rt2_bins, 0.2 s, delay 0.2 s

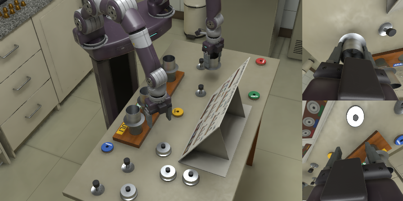R 488 -158 105, -1 0 -100, -16 -99 0, 75. L 330 282 98, 0 1 -100, 0 -100 -1, 60. Base. Camera 1329 -721 1137, -62 40 -67, 59 81 -7

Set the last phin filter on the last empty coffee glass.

0 128 128 128 128 128 128 51 130 93 136 128 128 128 124 128 128 128
